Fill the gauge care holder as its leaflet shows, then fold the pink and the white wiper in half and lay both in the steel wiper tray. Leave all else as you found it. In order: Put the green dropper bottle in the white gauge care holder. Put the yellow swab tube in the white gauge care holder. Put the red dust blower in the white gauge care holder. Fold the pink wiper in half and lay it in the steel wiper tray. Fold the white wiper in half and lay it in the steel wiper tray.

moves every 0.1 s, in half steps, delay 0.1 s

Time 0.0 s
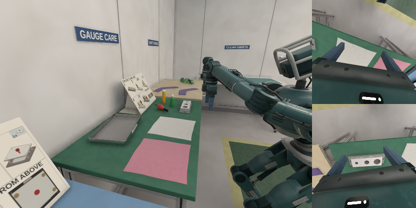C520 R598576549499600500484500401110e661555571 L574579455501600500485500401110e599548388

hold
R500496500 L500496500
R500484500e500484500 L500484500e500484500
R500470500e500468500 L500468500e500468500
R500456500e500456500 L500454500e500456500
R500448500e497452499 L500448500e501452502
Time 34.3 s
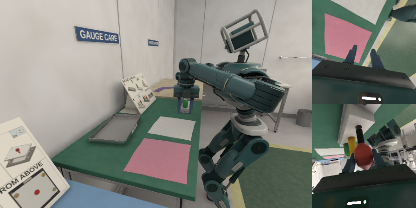C520 R569592572528559424593501536048e626544621 L532572417500600500599500485041e580535360

R503508495496500499500
R501510496
R501510497
R501512497
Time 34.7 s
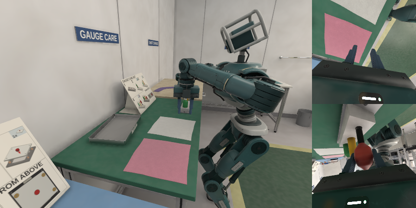C520 R569594571528557423593502536048e626544621 L532572417500600500599500485041e580535360

R500512500
R500512500
R500512500
R500512500
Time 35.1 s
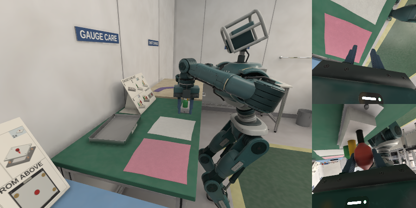C520 R569596571529557423593502536048e625544621 L532572417500600500599500485041e580535360

R500512500
R500512500e496496499
R500512500e496496499
R500512500e496498499
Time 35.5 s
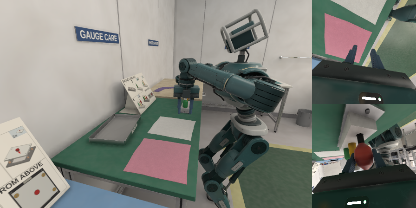C520 R569599571529557423593502536048e624544621 L532572417500600500599500485041e580535360

R500512500e494502500
R500508500e496500501
R500506500
R500506500
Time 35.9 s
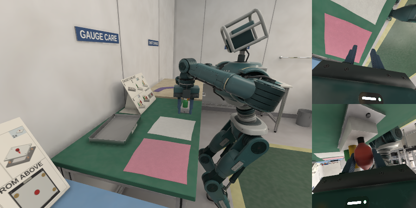C520 R569601571529557423593502536048e624544621 L532572417500600500599500485041e580535360

R500508500
hold
R500500500
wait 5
R500500500500500500518
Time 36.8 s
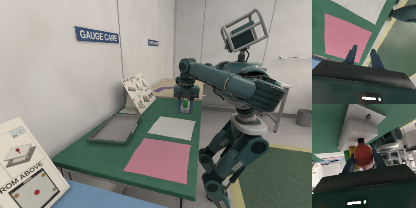C520 R569601571529557423593502536048e623544621 L532573417500600500599500485041e580535360

hold
hold
hold
hold
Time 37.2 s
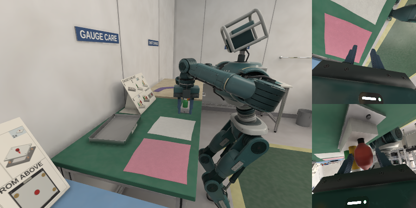C520 R569601571529557423593502536066e623544621 L532572417500600500599500485041e580535360

R495486512
R490466528
R485440540499496503500
R485420540499490504474
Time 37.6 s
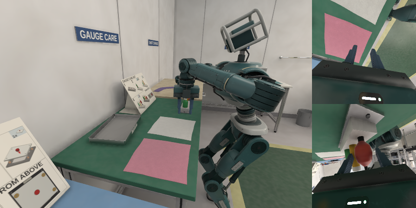C520 R568598573529557423593502536066e624544621 L532572417500600500599500485041e580535360

R490406528499480509500
R495402512498472515500
R498414494497466518500
R499434484497466518500
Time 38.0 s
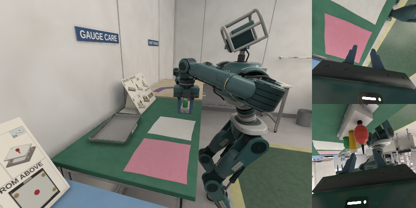C520 R566580579534559427588508547045e622541621 L532572417500600500599500485041e580535360

R497456476497464518500
R492474469497466518500
R491490463497466518500e462480491
R489498459497466518500
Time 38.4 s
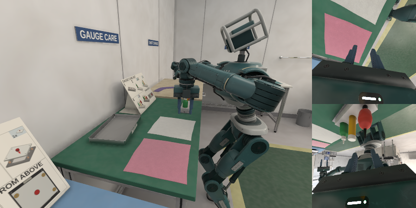C520 R565569575543563435571520567040e616538620 L532572417500600500599500485041e580535360

R489502457499466517500
R487504458499466517500
R487504460497468518500
R487502458497468518500
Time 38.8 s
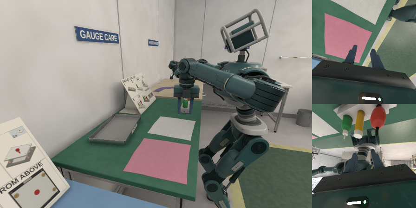C520 R563569566550568447549528582040e607534617 L532572417500600500599500485041e580535360

R487502458498466520500
R487502458498466520500
R487502460497466518500
R487502460497466518500
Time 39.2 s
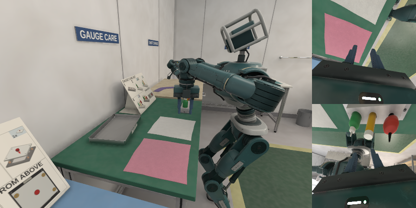C520 R560570557552574458524535591040e599532614 L532572417500600500599500485041e580535360

R487502458497466518500
R485502459497468518500
R485502459497468518500
R485502459498466520500e464482473
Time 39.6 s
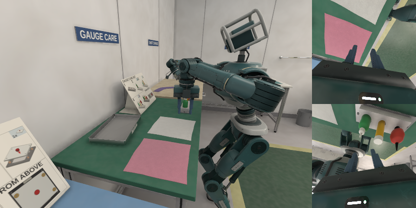C520 R558570550552580468500537593040e590530609 L532572417500600500599500485041e580535360

R485502459498466520500
R485502459498466520500
R484502457497466518500
R482502457497468518500
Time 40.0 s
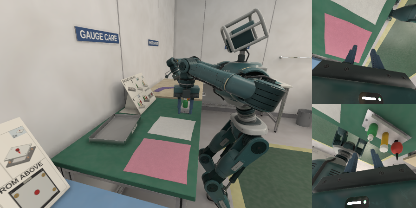C520 R554571540546587481469536588040e582527603 L532572417500600500599500485041e580535360

R482502457497468518500
R482502457498466520500
R482502457498466520500
R482502457497466518500
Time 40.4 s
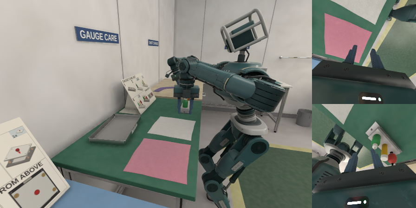C520 R551571531538592490444532577040e575526596 L532572417500600500599500485041e580535360

R485502459499466517500
R482502457497466518500
R482500455498466520500
R482502455498468520500e481484466
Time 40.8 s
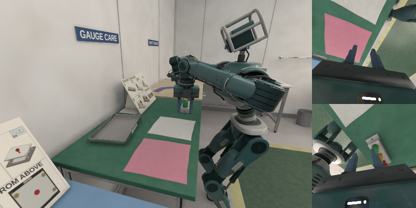C520 R547571522527596497423524559040e569524589 L532572417500600500599500485041e580535360

R481502452498468520500
R479502448497466518500
R475504432497466518500
R471508415497468518500
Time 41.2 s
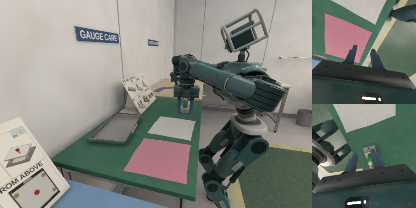C520 R543572512514599500409513539040e565522581 L532572417500600500599500485041e580535360

R468512403498472515500 L492504515
R468512399498476513500 L480508536500498500500
R471512415499482509500 L471510549500496500500
R478510431498488507500 L472510551500496500500
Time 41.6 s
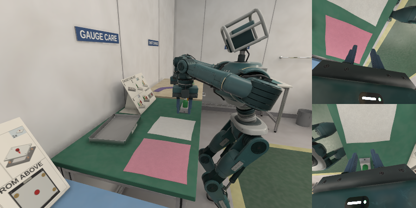C520 R537574493504600501402503519040e558522564 L531573420500600500599500486041e577534362

R487506460499494504500 L481508533
R495502483 L492502515
R499500496499500503500 L499500503
R500500500
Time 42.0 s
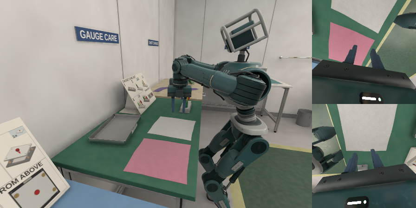C520 R533575484500600501401500513040e555523555 L526575427500600500599500488041e570532366

hold
B500501500
B501504499
B501509497
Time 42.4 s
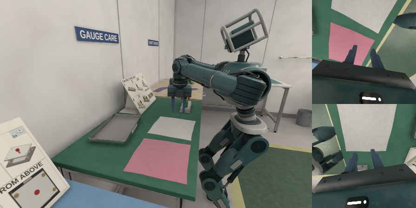C520 R533575484500600501401499513040e555522555 L526575427500600500599500487041e570532366

B502513496
B502517495
B503521494
B503525493
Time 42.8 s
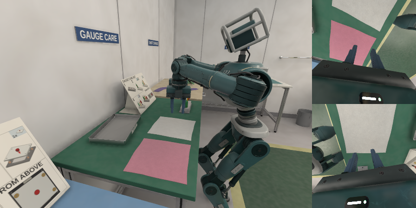C520 R532575481499600500401499513040e555522551 L525575424500600500599500487041e567532362

B504528493
B504531492
B504533491
B504536490
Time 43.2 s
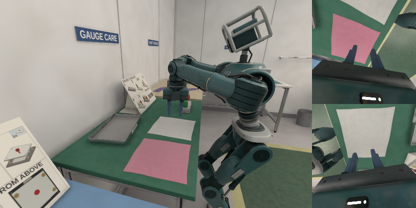C520 R529575471500600500401499516040e553522542 L520575415500600500599500484041e562532353

B505538489
B506538489
B506539489
B505540489
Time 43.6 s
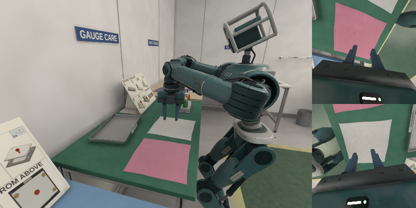C520 R524575459500600501402499519040e550522529 L514575403500600500598500481041e553532340

B505540489
B505539489
B505538490
B505537490
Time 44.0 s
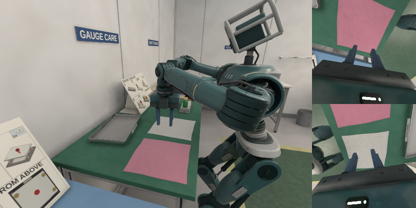C520 R519575446500600501402499522040e547522516 L506575391500600500598500478041e544532326

B505534490
B505532491
B504530492
B503527493
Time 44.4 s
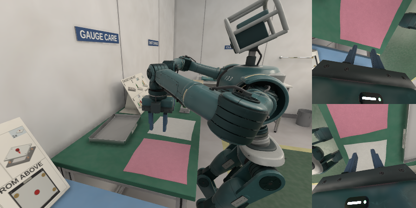C520 R513575436500600501403499525040e544522504 L500575381500600500597500475041e535532315

B503524493
B503520494
B502516495
B501511497
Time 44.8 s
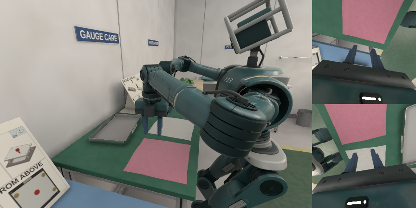C520 R510575428500600501404499527040e541522496 L495575373500600500596500473041e529532307

B501508498
hold
hold
hold
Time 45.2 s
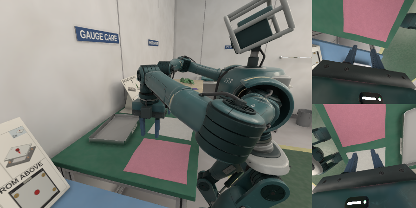C520 R508575425500600501404499527040e540522493 L493575371500600500596500473041e527532304

hold
hold
R502524499 L501524502
R503548501 L504548503
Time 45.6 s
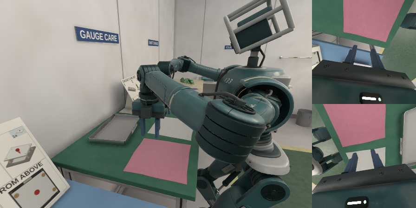C520 R508575426500600501404499527040e541522493 L493575371500600500596500473041e527532304

R505574502 L505574502
R506590504 L506590504
R508598503500502500500 L508598503
R508600503 L508600503
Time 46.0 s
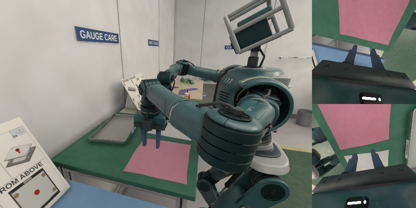C520 R509589426500600501404500527040e539529494 L494589371500600500596500473041e527536303

R507596501 L506596504
R507592501 L504592505e492520506
R504578500 L504578503e492512506
R503562501 L500562500e492512506
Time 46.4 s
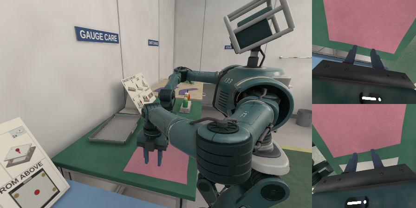C520 R510609426500600501404500528040e538540494 L495609372500600500596500473041e526542304

R501542502 L500540500e494510505
R500526500 L500524500e495508504
L500510500e501504502
Le501502502
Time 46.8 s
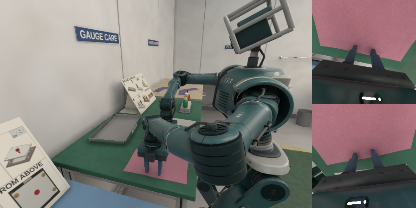C520 R511619426500600501404499528040e537545494 L496619372500600500596500473041e525544305

R500506500499500498500
hold
hold
hold
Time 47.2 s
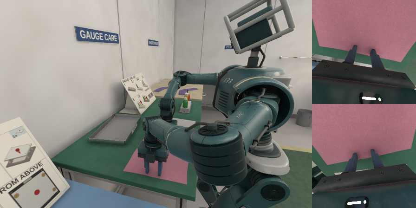C520 R511619426500600500404500528040e537545494 L496619372500600500596500473041e525544305

L500502500
L500506500
L500508500
R500504500 L500508500500500500497
L500510500500500500490
